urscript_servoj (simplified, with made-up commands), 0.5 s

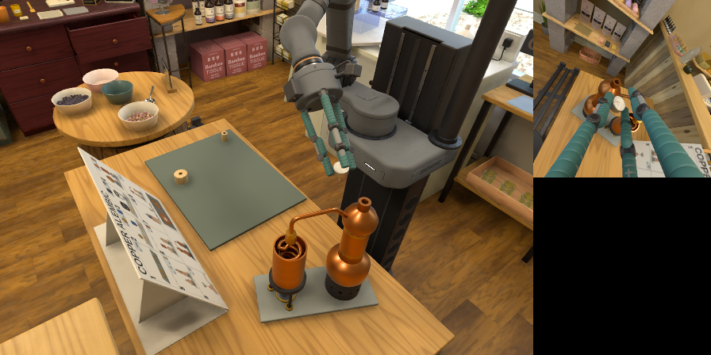R joints 86 -111 6 114 60 49 -11, 391 202 1182, 22 81 -54, 33 46 82, 36. Torso joints 766. Base. Camera 827 571 1641, -43 -61 -67, -83 56 1
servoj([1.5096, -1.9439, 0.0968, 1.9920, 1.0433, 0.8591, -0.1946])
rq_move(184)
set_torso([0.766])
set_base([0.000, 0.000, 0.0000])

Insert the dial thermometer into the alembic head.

servoj([1.5046, -2.1123, 0.1826, 1.9611, 1.4586, 0.7225, -0.5861])
rq_move(255)
set_base([0.000, 0.000, 0.0001])
